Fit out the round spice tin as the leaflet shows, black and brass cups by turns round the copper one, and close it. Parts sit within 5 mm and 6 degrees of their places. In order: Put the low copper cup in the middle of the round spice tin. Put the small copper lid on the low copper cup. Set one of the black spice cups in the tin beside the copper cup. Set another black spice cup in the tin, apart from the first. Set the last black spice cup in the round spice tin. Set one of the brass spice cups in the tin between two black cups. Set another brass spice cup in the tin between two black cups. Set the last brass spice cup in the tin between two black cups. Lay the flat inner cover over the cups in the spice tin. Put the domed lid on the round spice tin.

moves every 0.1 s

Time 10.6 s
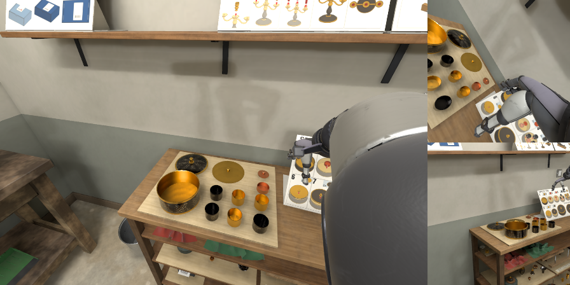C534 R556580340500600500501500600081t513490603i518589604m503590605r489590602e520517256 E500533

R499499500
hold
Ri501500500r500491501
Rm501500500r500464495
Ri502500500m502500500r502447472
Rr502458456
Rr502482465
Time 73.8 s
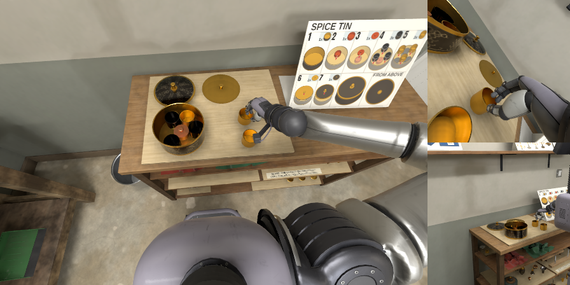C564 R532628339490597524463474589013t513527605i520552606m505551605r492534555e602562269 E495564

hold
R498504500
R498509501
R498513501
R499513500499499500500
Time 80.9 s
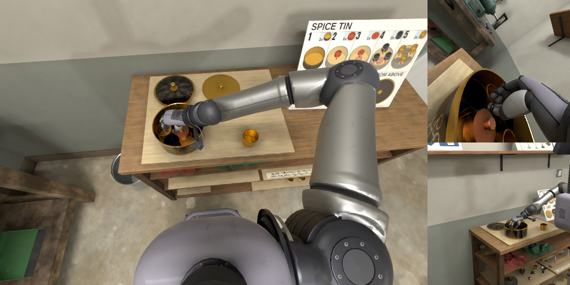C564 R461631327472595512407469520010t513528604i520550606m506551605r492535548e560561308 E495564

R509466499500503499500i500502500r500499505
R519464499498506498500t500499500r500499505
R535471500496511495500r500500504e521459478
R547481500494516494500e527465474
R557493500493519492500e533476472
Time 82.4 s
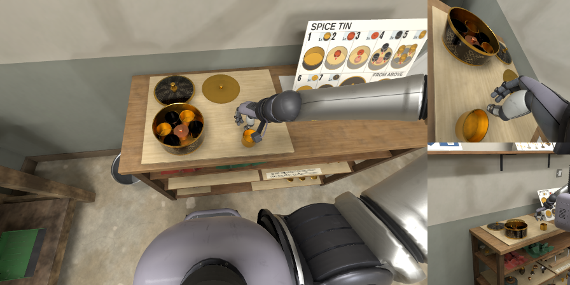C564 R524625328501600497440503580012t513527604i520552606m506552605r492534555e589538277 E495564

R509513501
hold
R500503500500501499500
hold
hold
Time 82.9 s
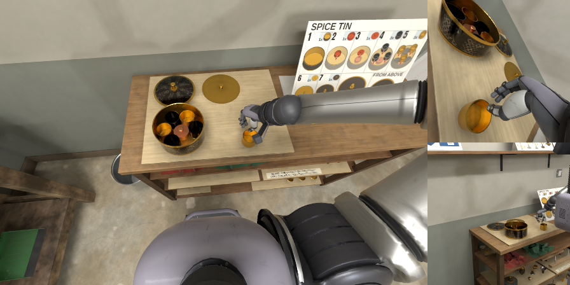C564 R527628328503600496443505582012t513527604i520552606m506552605r492534555e590540277 E495564

R499499499500500500500
hold
hold
R499505500
R499510500
R499513500
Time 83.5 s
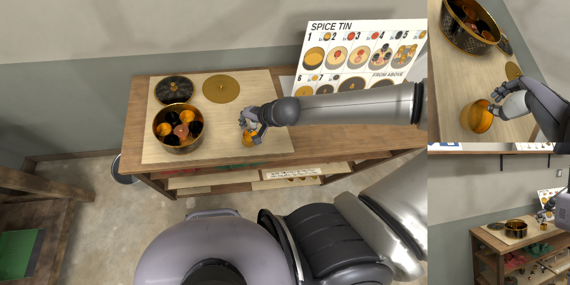C564 R527631328503600496443505582012t513527604i520552606m506552605r492534555e590541278 E495564

R499513500
R499512500
R499511500
hold
R499503499
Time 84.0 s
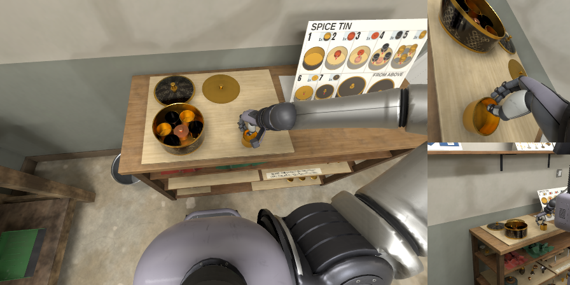C564 R527635328503600496443505582012t513527604i520552606m506552605r492534555e591545280 E495564

hold
hold
hold
Rt500504500i500494499m500495500
R499499500500499500500i500493499
Rt500504500i499494500m500494500
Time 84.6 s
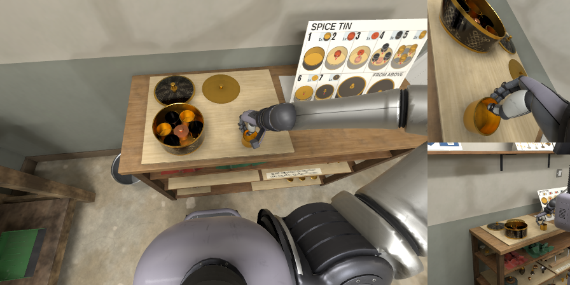C564 R527635328503600496443505582006t513529604i520548605m506548606r492534555e591545280 E495564

Rt500504500i499495500m500494500
R499500500t500504500i500496500m500495500
Rt500504500
Rt500504499i499497499m499498499
R499499499t501510496i498495498m499496497r500500498
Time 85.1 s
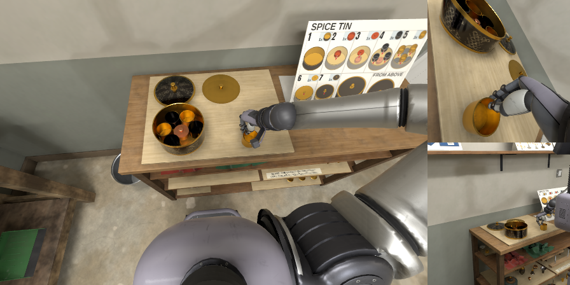C564 R527635328503600496443505582000t513532605i520544606m505543606r492534555e591545280 E495564

R499494499t501515493i498492496m499493495
R499488499r500500498
R495478499t502515494i498492497m500493497r500500498e496483493
R488471499r500500498e491479495
R475467499m499493497r500500498
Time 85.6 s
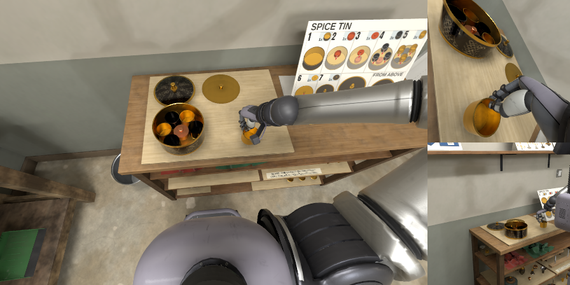C564 R525628328503600496443505582000t513533604i520542605m506543605r492534551e589540278 E495564

R461467498r500500498
R450471496499500500500
R443474496r500500498
R441478496e458481523
R440479496e455484521
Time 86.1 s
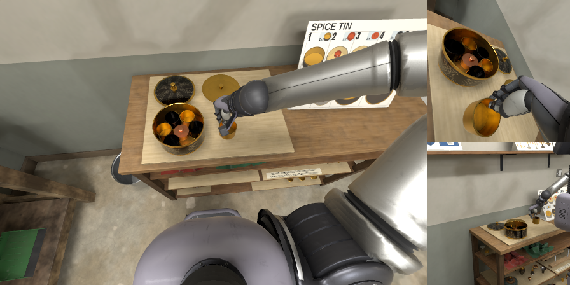C564 R503616326503600495443506582000t513533604i520542605m505542605r492534549e575529285 E495564

R440480495r500501498e454485518
R440480495e452486515
R441483495
R445488495
R456498496
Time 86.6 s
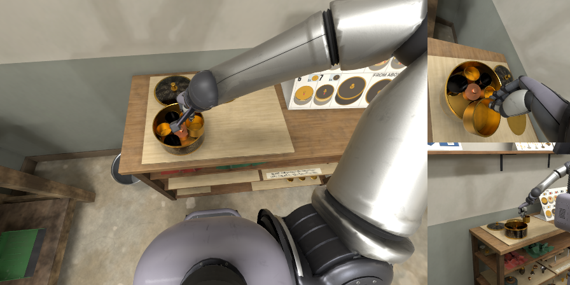C564 R480609325503600495443506582000t513533604i520542605m505542605r492535547e554523292 E495564

R469506498
R483510499
R493510499
hold
hold
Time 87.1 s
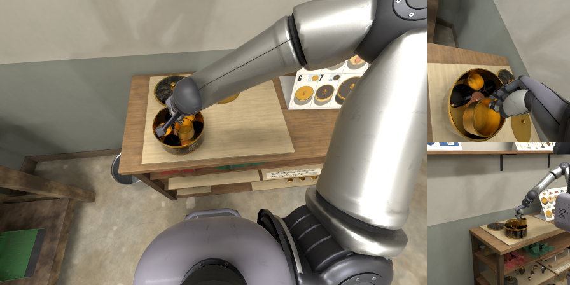C564 R472612324503600495443506582000t513533604i520542605m505542605r492535547e546525295 E495564

hold
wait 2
R501507500500503500500
R501515500499505499500
R502522499
R501524498t501516494i497492496m500494497r499501500
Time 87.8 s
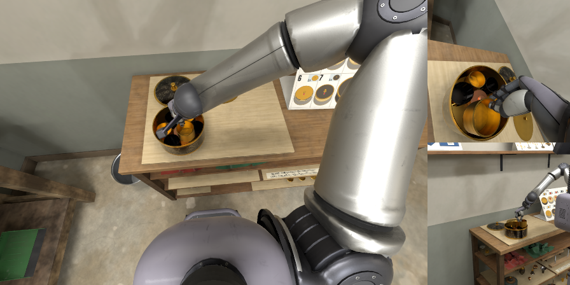C564 R473617324503600494446506584000t513533604i520542605m505542605r492535547e544527297 E495564

R501522498500501500500
R500519498
R500517499
R499519499
R499522500
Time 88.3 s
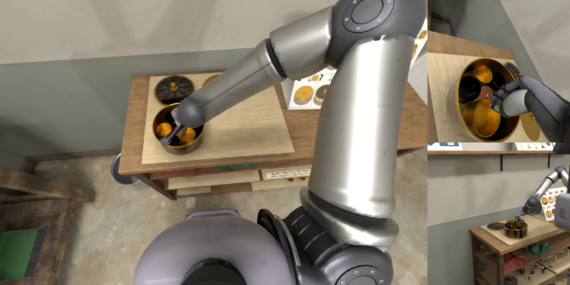C564 R473626324503600494447506584000t512533604i519543605m505542605r491536547e542532301 E495564

R499524499
R500521499
R500516499
R500509499
hold
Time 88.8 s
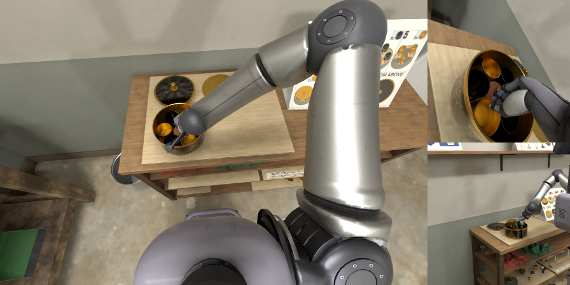C564 R473634324503600494447507584000t513533604i519543605m505542605r491536547e540538305 E495564

hold
hold
hold
R499499500t501508497i499496498m500497498
R499498500t500501500i500500501m500499500
R499497500t500498500i500501500m500501500
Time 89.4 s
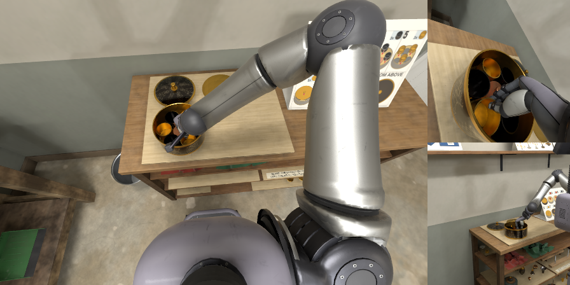C564 R473634324503600494447506584000t513532605i519544606m506543606r491536547e540538305 E495564

R499496499t500498500i500502500m500503500
R500494499t500497500i500503499m500504500
R500490499t500495500i500508500m500509500r500499502e505495497
R500481499t500496500i501511500r500498505
R501472502t500499500i501506500r501498506
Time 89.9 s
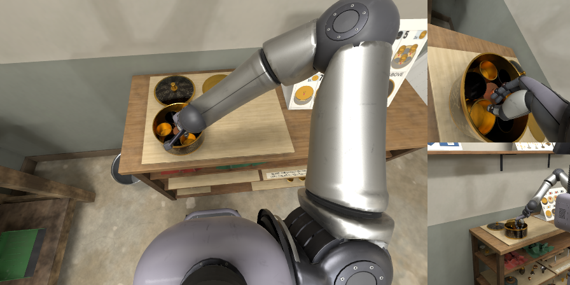C564 R473630324503600494447506584013t512526605i519552606m506552605r491534550e541536304 E495564

R507464513501501500500m500501500
R513463526501503500500r500500503
R522473541501504501500r500500502
R528487552501505501500r500500502e520502498
R531501558501506501500e518512505
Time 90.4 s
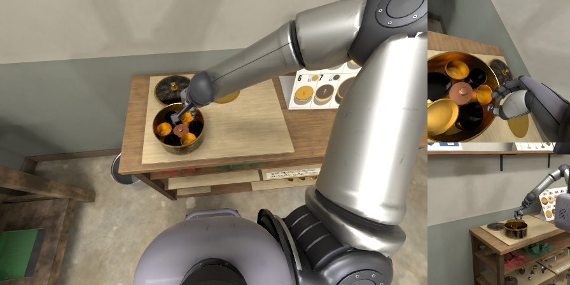C564 R481618339502600496451505587012t513527605i520552606m506552605r492534555e548528298 E495564

R532507560502506500500e514517509
R532509559502506500500
R532510559502506500500
R532510559502506501500
R531510559502506501500
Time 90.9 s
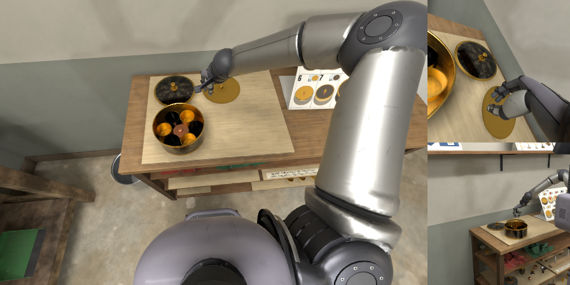C564 R495623365501600497459503591012t513527605i520552606m506552605r492534555e553537303 E495564

R531511558503506501500
R529513555502505500500
R524515544502504500500
R518517532502504500500
R509515517
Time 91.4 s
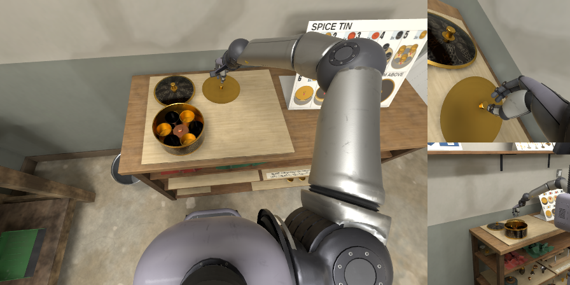C564 R506629384500600499465501594012t513527605i520552606m506552605r492534555e554552308 E495564

R503511507
R499506501
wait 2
R499499499
hold
R499499499t500496500i500503500m500504500
